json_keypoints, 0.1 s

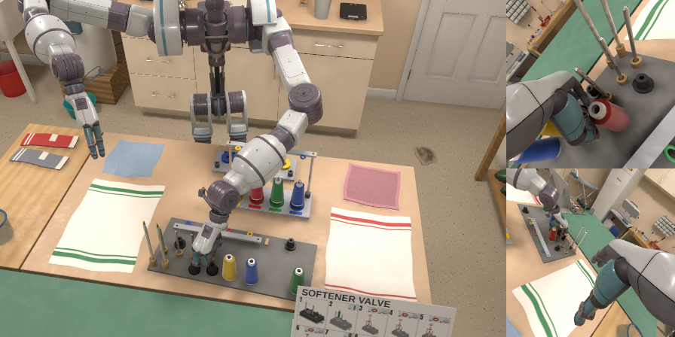R 522 -447 336, 0 0 -100, 96 26 0, 119, tips 21 -14 152, 30 130 154, 6 130 155. L 836 -88 38, -4 14 -99, -77 63 13, 15, tips 24 -33 133, 26 -83 135, 8 -54 93. Base. Camera 1786 -71 1372, -71 9 -69, 12 99 1
{"right": {"points": [521.5, -447.8, 456.1, 454.7, -465.5, 335.8, 588.8, -429.0, 336.3], "thumb": [21.3, -13.6, 151.9], "index": [29.9, 129.6, 153.6], "middle": [5.7, 130.3, 154.5]}, "left": {"points": [841.4, -105.6, 156.4, 822.9, -77.3, 40.0, 849.4, -99.1, 35.6], "thumb": [24.0, -33.5, 133.0], "index": [25.8, -82.5, 135.0], "middle": [8.5, -54.4, 93.1]}, "base": [0.0, 0.0, 0.000]}

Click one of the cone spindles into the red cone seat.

{"right": {"points": [521.3, -447.7, 456.3, 454.6, -465.5, 336.1, 588.7, -428.9, 336.6], "thumb": [21.2, -13.5, 151.9]}, "left": {"points": [841.4, -105.6, 156.5, 824.7, -78.8, 39.8, 847.6, -97.7, 36.0], "thumb": [24.0, -37.5, 133.0], "index": [25.8, -78.5, 135.0], "middle": [8.2, -54.4, 93.1]}, "base": [0.1, 0.0, 0.000]}
